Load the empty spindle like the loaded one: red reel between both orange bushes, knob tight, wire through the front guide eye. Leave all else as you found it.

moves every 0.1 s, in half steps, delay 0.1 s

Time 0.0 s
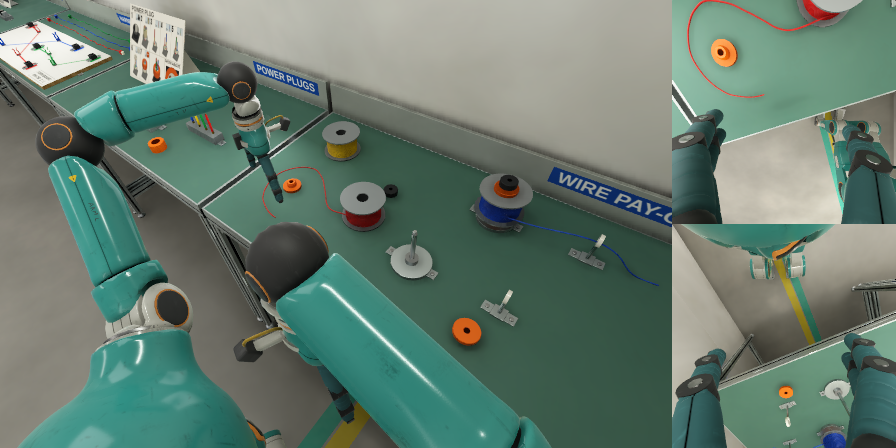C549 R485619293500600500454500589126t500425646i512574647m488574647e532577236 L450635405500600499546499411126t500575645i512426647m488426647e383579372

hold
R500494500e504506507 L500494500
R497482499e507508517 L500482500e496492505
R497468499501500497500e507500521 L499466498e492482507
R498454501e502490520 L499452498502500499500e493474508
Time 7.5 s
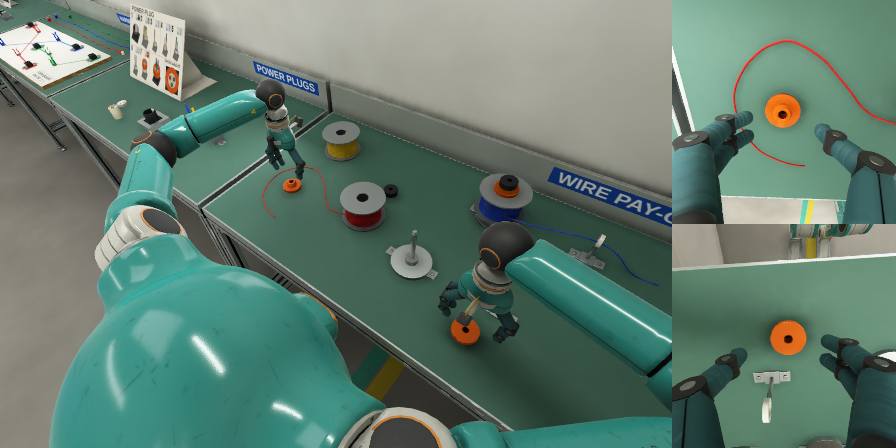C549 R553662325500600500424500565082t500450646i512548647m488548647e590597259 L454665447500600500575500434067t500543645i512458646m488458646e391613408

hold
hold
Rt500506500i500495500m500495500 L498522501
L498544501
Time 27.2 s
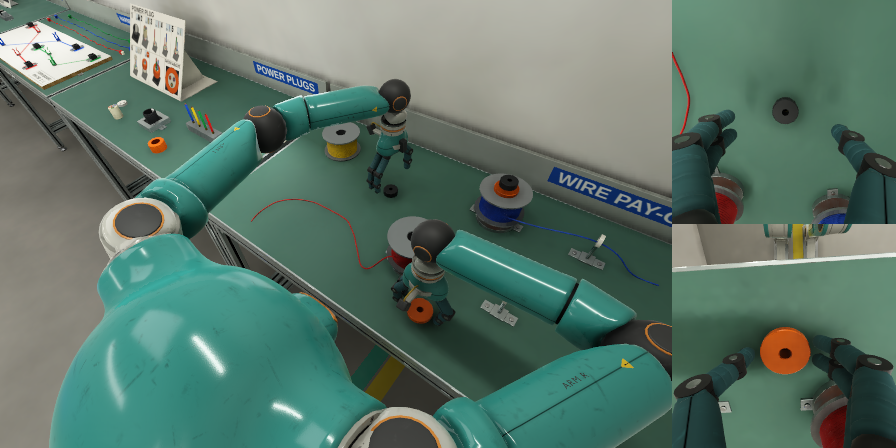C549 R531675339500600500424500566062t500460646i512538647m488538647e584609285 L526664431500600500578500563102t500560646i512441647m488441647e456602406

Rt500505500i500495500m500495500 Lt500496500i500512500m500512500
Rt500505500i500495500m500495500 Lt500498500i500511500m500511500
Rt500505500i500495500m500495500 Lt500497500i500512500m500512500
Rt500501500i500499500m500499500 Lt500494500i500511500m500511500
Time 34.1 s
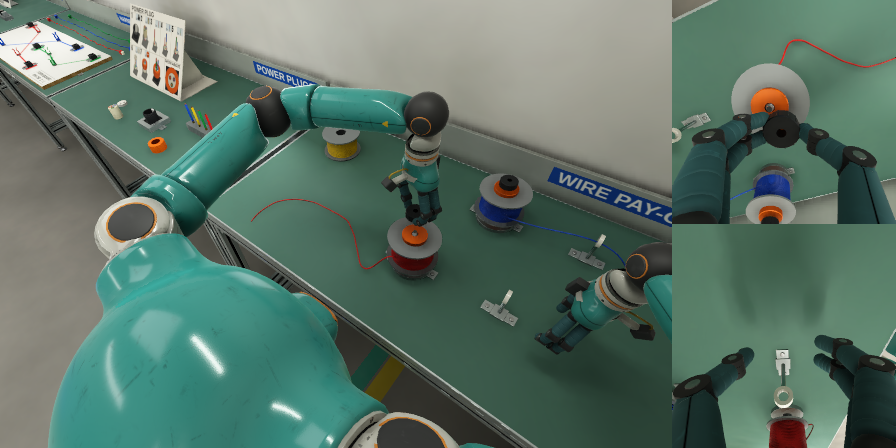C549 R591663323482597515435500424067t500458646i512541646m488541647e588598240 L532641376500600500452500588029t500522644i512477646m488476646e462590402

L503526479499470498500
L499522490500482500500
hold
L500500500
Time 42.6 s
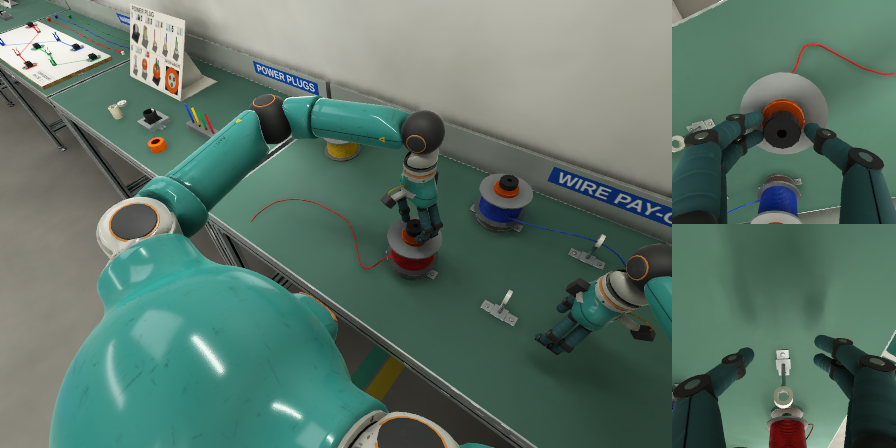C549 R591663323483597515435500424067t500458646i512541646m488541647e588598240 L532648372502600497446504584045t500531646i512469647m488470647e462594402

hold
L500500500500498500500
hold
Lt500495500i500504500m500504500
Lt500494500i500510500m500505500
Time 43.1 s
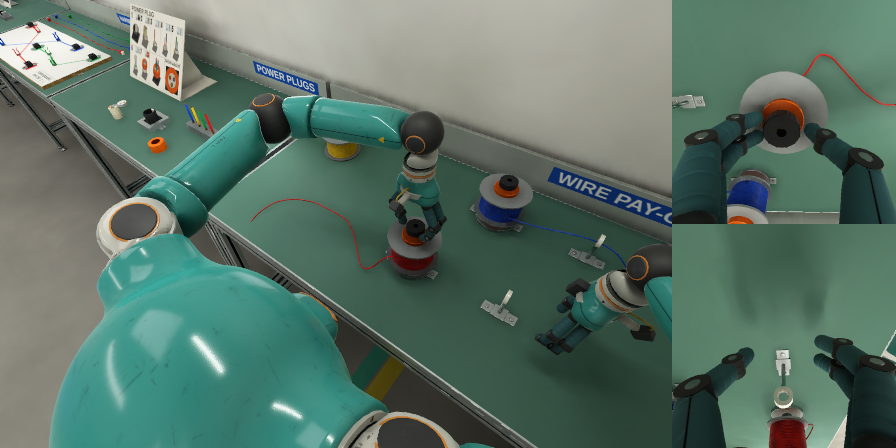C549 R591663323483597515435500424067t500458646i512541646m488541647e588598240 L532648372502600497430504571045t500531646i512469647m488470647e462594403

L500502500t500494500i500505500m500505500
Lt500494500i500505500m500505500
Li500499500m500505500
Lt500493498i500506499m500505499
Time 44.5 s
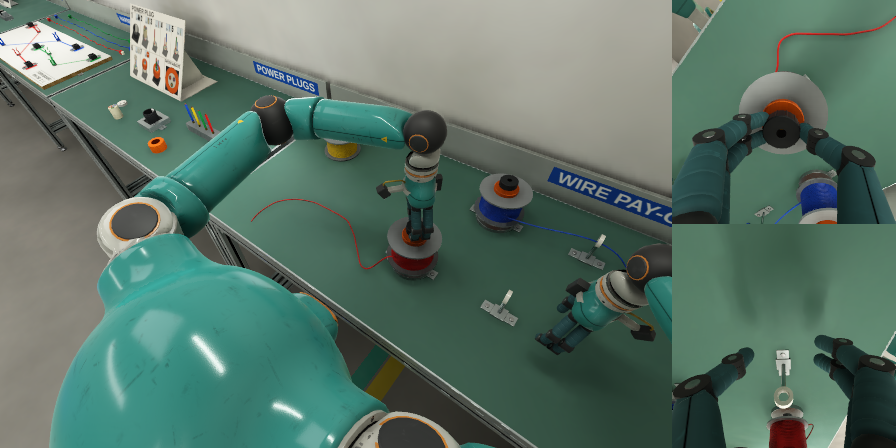C549 R591663323483597515435500424067t500458646i512541646m488541647e588598240 L532648372500600496502504600029t500522645i512476646m488476646e463595402

L497500497500608503500
L496500498501608502500
L496500498501608502500
L494500500501608502500
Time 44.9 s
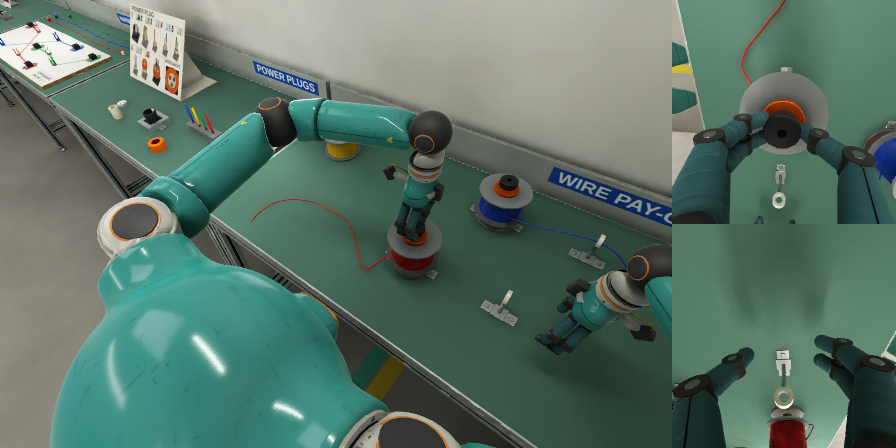C549 R591663323483597515435500424067t500458646i512541646m488541647e588598240 L533648372498600497572504569029t500523645i512477646m488476646e464595401

L494500500500606503500
L494500500500606503500
L493500501501606502500
L493500501501608502500
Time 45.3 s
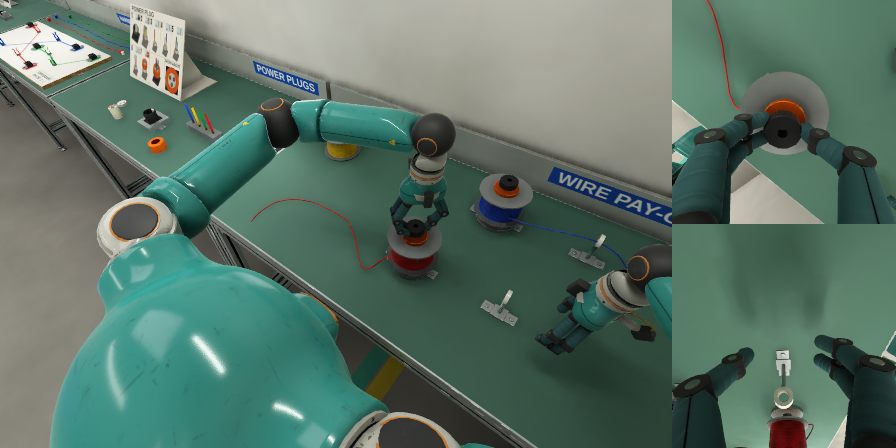C549 R591663323483597515435500424067t500458646i512541646m488541647e588598240 L533648372496600500600504498029t500524645i512477646m488477646e465595400

L494500502500608503500
L494500502500606503500
L493500504501606502500
L493500504501606502500
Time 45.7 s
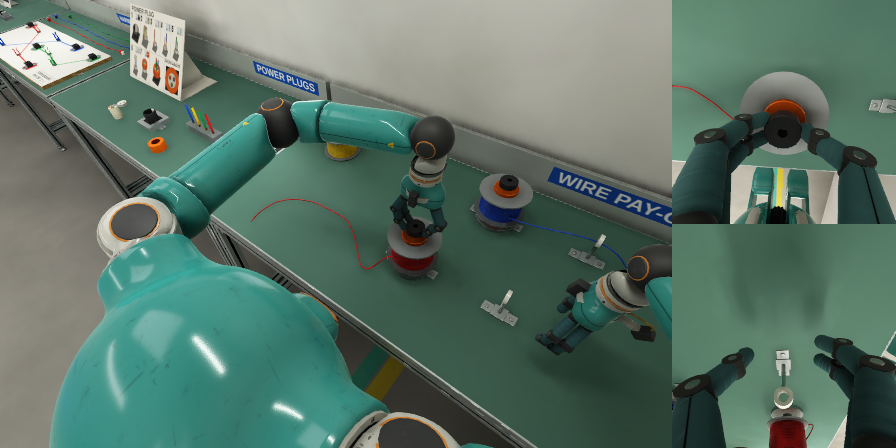C549 R591663323483597515435500424067t500458646i512541646m488541647e588598240 L533648371498600502569503428029t500524645i512478646m488477646e465595400

L494500505501606502500
L494500505501606502500
L494500505501608502500
L497500505503606503500
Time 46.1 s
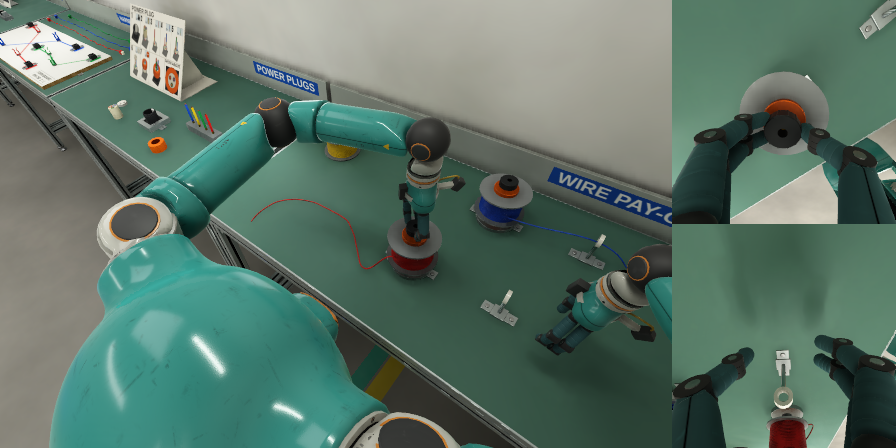C549 R591663323483597515435500424067t500458646i512541646m488541647e588598240 L533648371501600503498503400029t500524645i512478646m488477646e464595401

L497500505503606503500
L497500505501606502500
L497500505500606500500
L497500505501606502500
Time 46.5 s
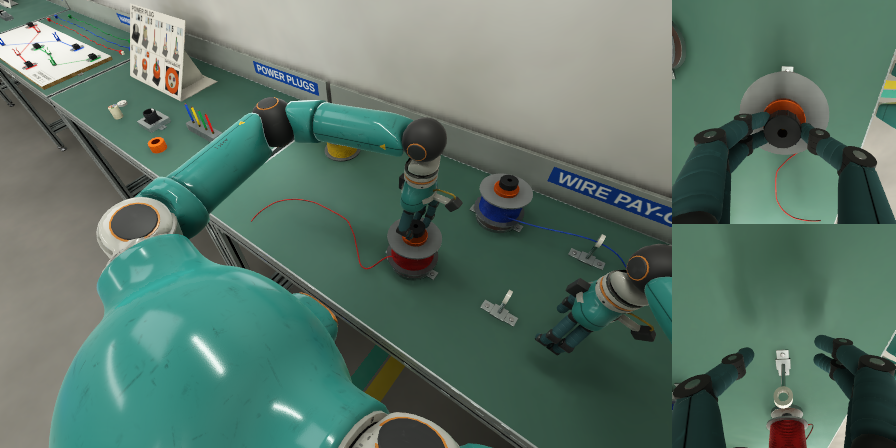C549 R591663323483597515435500424067t500458646i512541646m488541647e588598240 L532648371503600502427503431029t500524645i512477646m488477646e463596402

L498500504501604502500
L498500504501596502500
L498500504500582500500
L498500504500548500500
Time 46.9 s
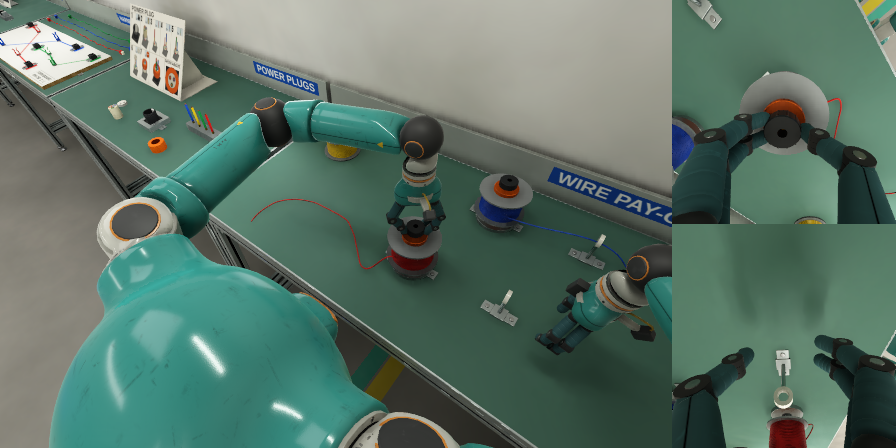C549 R591663323483597515435500424067t500458646i512541646m488541647e588598240 L532648372504600500400504500029t500523645i512477646m488477646e462596402

hold
L500500503500502500500
hold
hold
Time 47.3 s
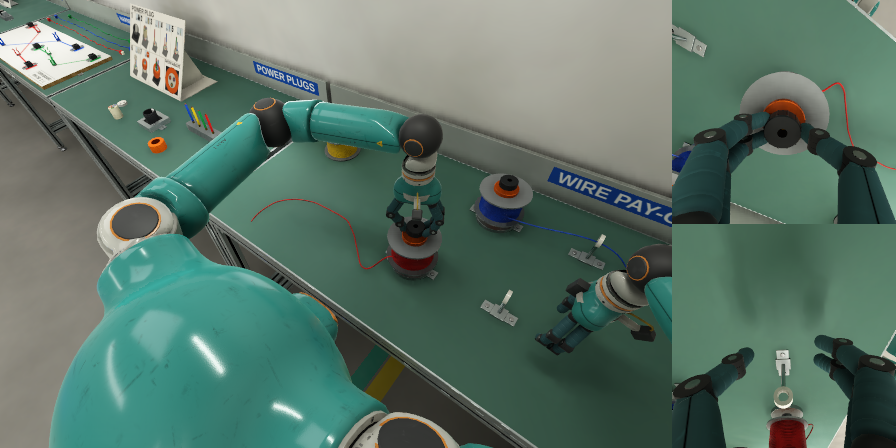C549 R591663323483597515435500424067t500458646i512541646m488541647e588598240 L532648372504600499402504521029t500523645i512477646m488477646e461596403

L500498503t500476490i500518493m500517494
Lt500492498i500507499m500506499
Lt500501500i500499500m500499500
L500498503503494500500t500502500i500498500m500498500
L500498503502466499500t500503500i500497500m500497500
L500500500500434500500t500504500i500497500m500497500
L500500500500412500500t500505500i500495500m500496500
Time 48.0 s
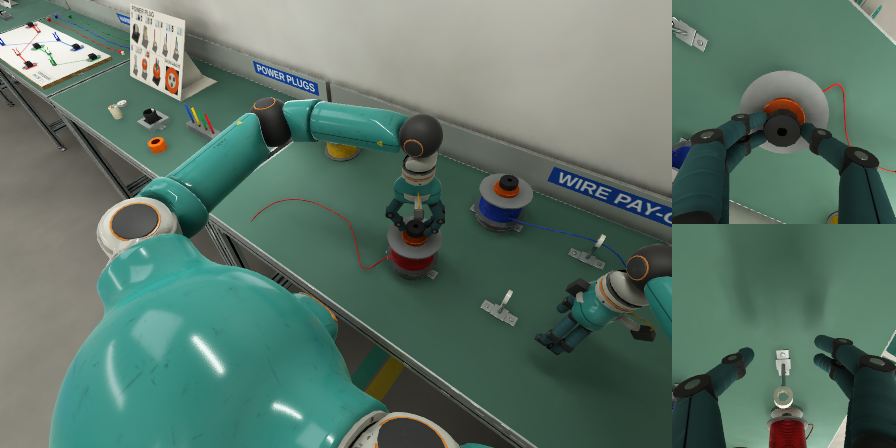C549 R591663323483597515435500424067t500458646i512541646m488541647e588598240 L532648372504600500401504512036t500526645i512474647m488474646e461596403

L500500500500400500500
L500500500500396497500i500498500e503490497
L500500500500394497500
L500498500502394499500
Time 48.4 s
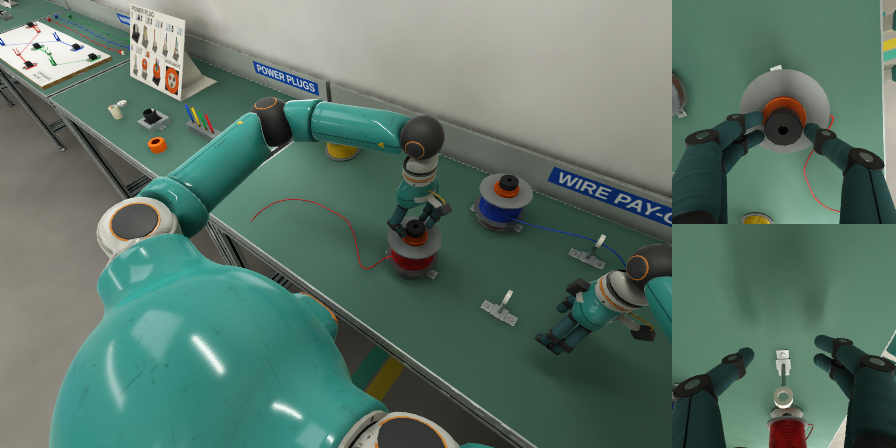C549 R591663323483597515435500424067t500458646i512541646m488541647e588598240 L532648372503600502417504445044t500531645i512469647m488470646e462595402

L502502499500394500500
L502500499499392498500
L500500500499392498500
L500498500502394499500
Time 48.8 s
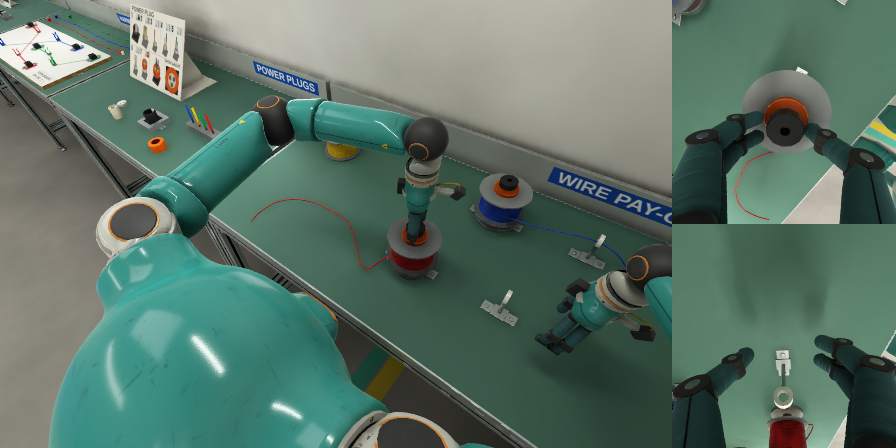C549 R591663323483597515435500424067t500458646i512541646m488541647e588598240 L532648372501600504481504402045t500531645i512469647m488470646e464595401

L500500500502394499500
L500500500499394498500
L500500500499394498500
L500500500500394500500
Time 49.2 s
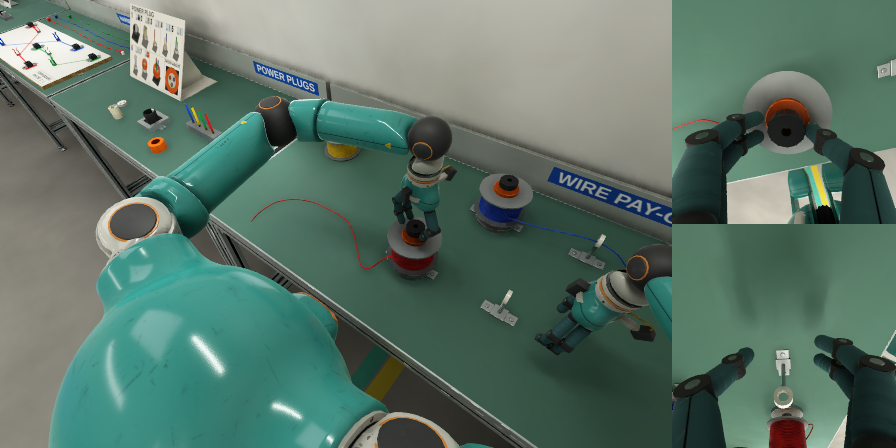C549 R591663323483597515435500424067t500458646i512541646m488541647e588598240 L532648372498600503556504417045t500531645i512469647m488470646e465595400

L500500500502392499500
L500500500502392499500
L500500500500394497500
L501500502499394498500
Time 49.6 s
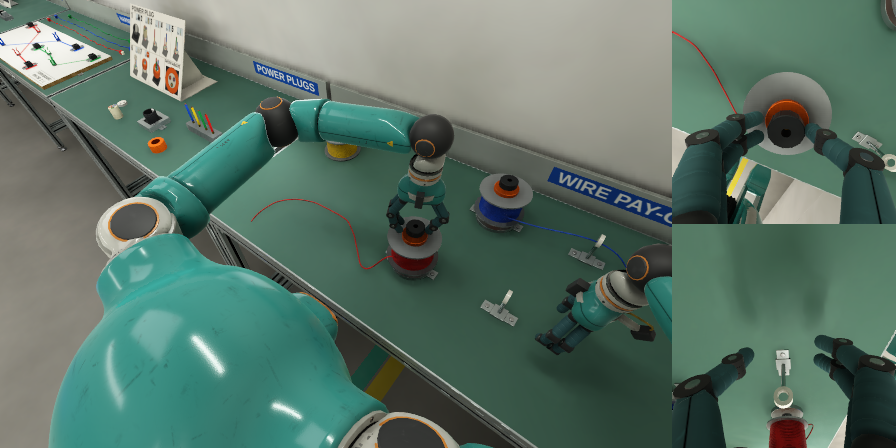C549 R591663323483597515435500424067t500458646i512541646m488541647e588598240 L532648372496600501598504481045t500531645i512469647m488470646e465595400

L498500501500394500500
L500500500500394500500
L500500500500394500500
L500500500499392498500
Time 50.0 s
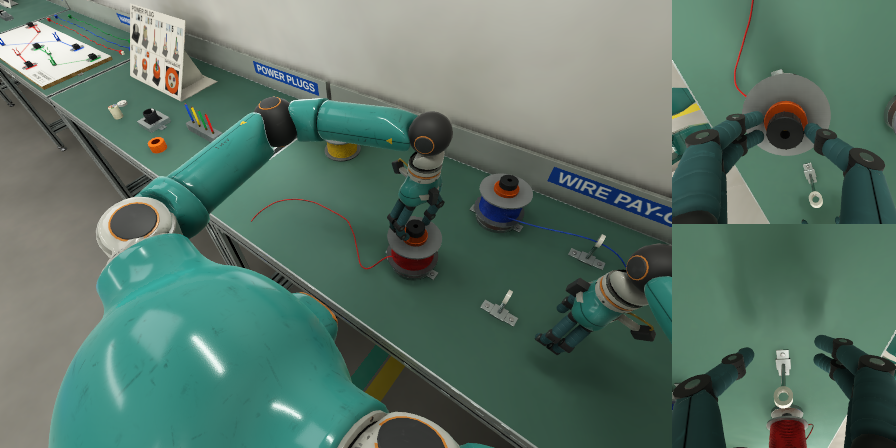C549 R591663323483597515435500424067t500458646i512541646m488541647e588598240 L532648372497600498583504556045t500531645i512469647m488470646e464595401

L500502500500392497500
L498502501502394499500
L498500501500394500500e493490504
L500498500499394498500
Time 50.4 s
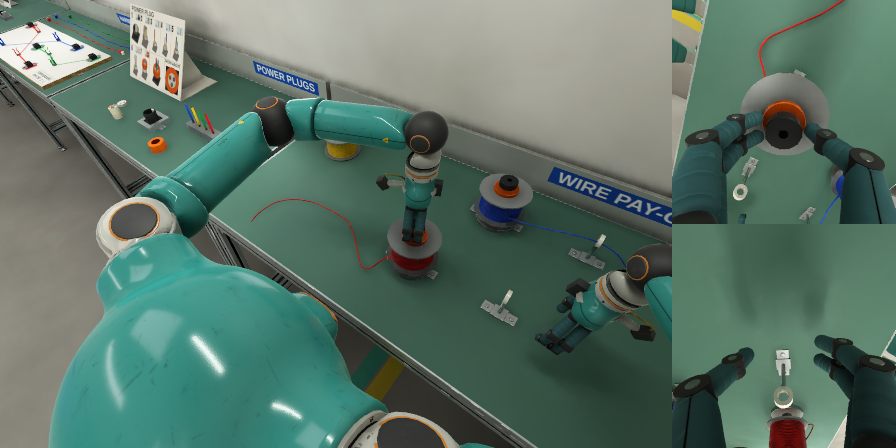C549 R591663323483597515435500424067t500458646i512541646m488541647e588598240 L532648372500600497519504598045t500531645i512469647m488470646e463595402

L500498500499396498500
L500502500500404500500
L500500500500418500500
L500500500500452500500
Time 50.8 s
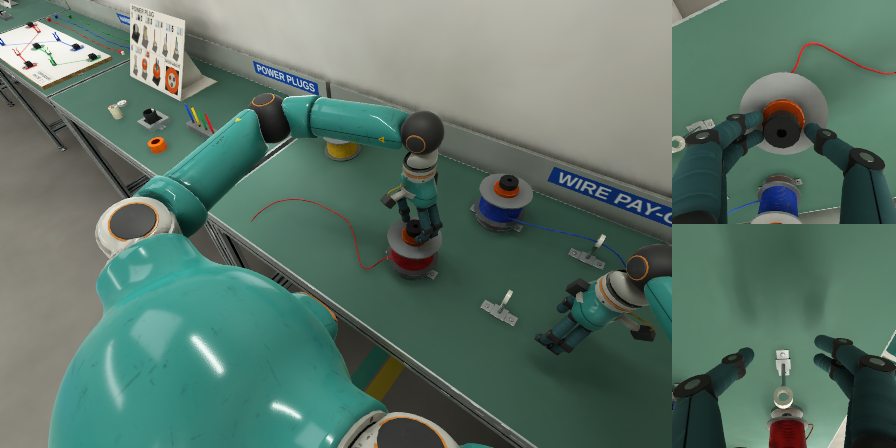C549 R591663323483597515435500424067t500458646i512541646m488541647e588598240 L532648372502600497446504584045t500531645i512469647m488470646e461594402

L500500500
L500500500500498500500
hold
Lt500496500i500505500m500504500
Lt500490500i500506500m500505500
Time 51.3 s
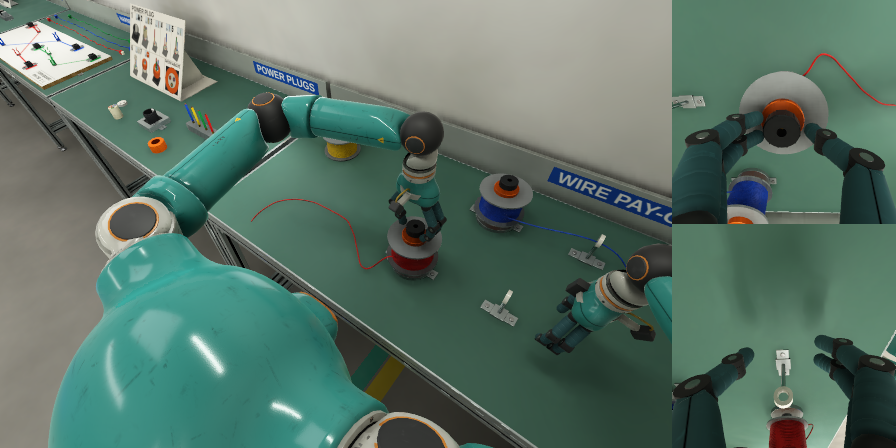C549 R591663323483597515435500424067t500458646i512541646m488541647e588598240 L532648372503600497430504571045t500531645i512469647m488470646e461593402

L500502500t500495500i500506500
Lt500495500i500506500m500505500
Lt500494498i500505498m500504499
Lt500481493i500515495m500514496
Lt500470486i500524491m500523492
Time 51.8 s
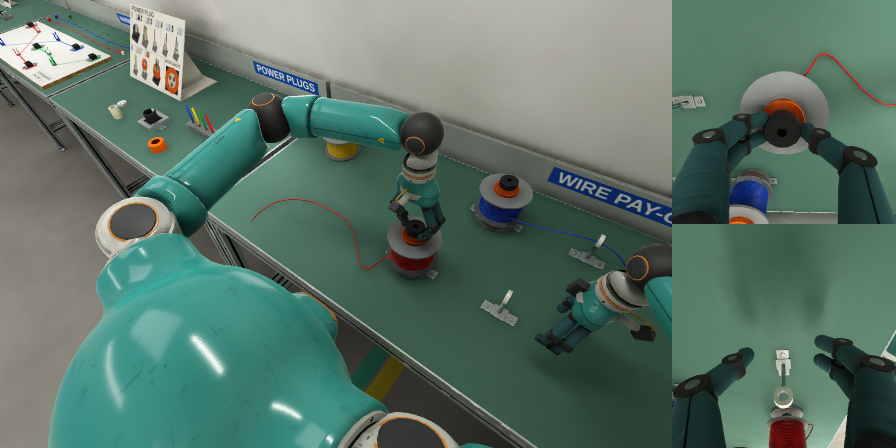C549 R591663323483597515435500424067t500458646i512541646m488541647e588598240 L532648372503600497430504571032t500524645i512475647m488475646e461594402

Lt500467483i500526489m500526490
L500500500500506500500i500527489m500526490
L500500500500532500500t500468484
L500500500500564500500
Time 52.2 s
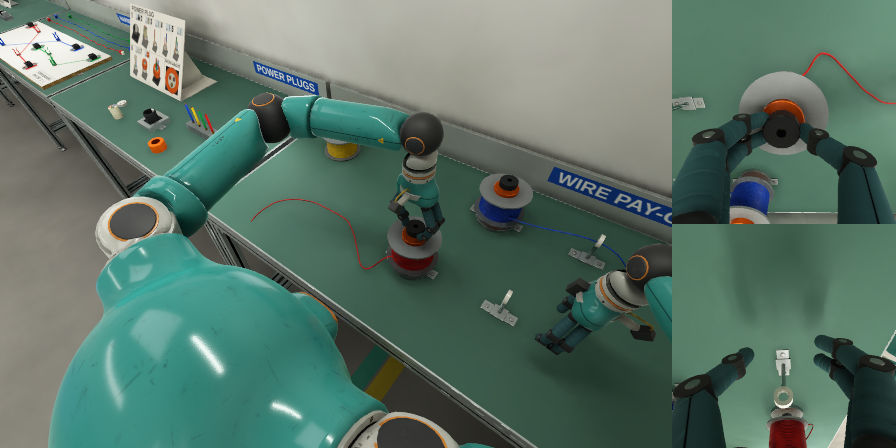C549 R591663323483597515435500424067t500458646i512541646m488541647e588598240 L532648372503600497433504574029t500522644i512476646m488476646e461594403

L500500500501588502500
L500500500501600502500
L499500498501606502500
L499500498500606503500
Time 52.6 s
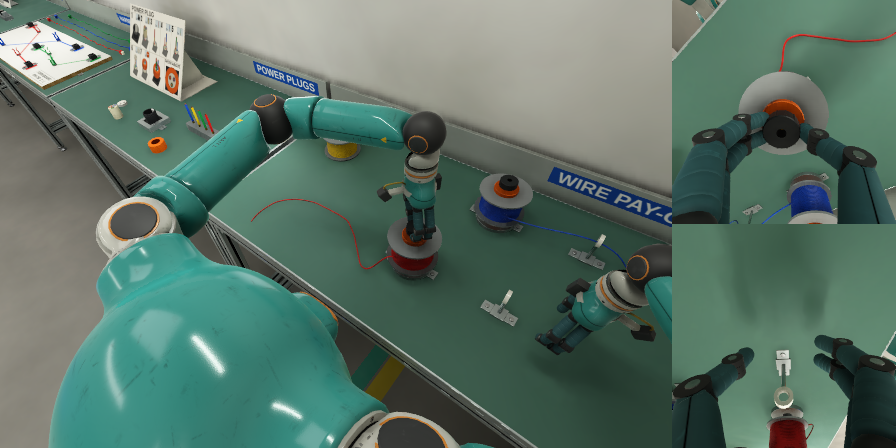C549 R591663323483597515435500424067t500458646i512541646m488541647e588598240 L532648372501600496492504600029t500522644i512476646m488476646e462594402

L497500497500608503500
L496500498501608502500
L496500498501608502500
L496500498500606503500
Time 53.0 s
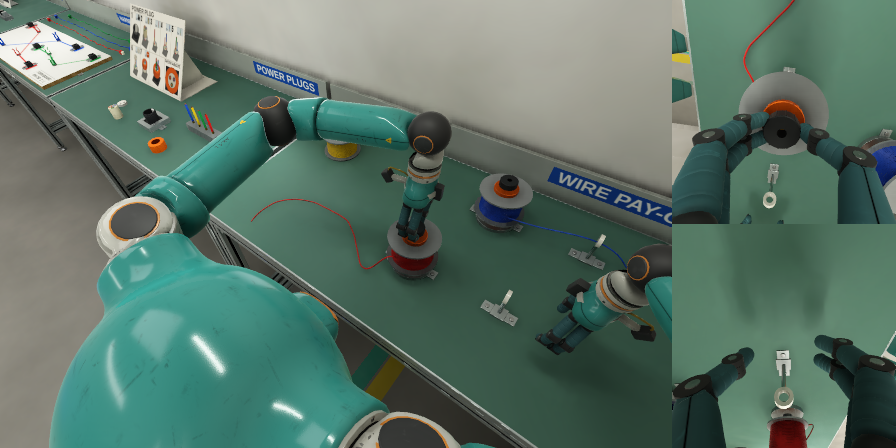C549 R591663323483597515435500424067t500458646i512541646m488541647e588598240 L533648372498600497565503576029t500523644i512477646m488476646e464595401

L494500500500606503500
L494500500501606502500
L493500501501608502500
L493500501500608503500
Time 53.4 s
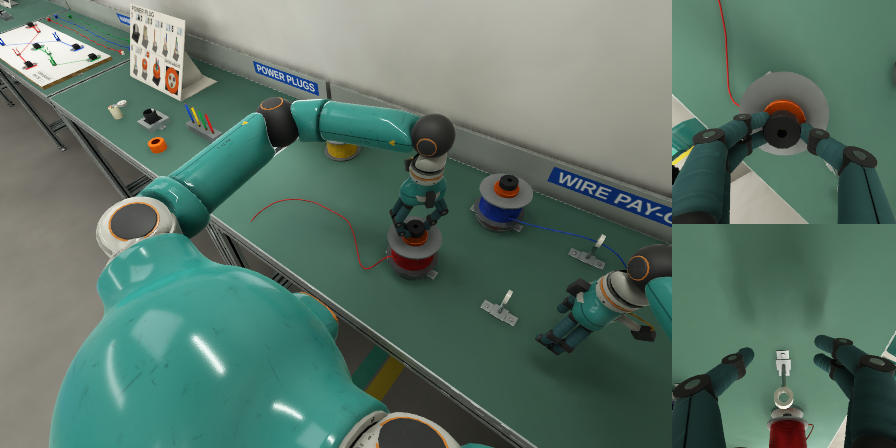C549 R591663323483597515435500424067t500458646i512541646m488541647e588598240 L533648372497600500600503508029t500523644i512477646m488476646e465595400

L493500501500606503500
L494500502501606502500
L493500504501606502500
L493500504501606502500
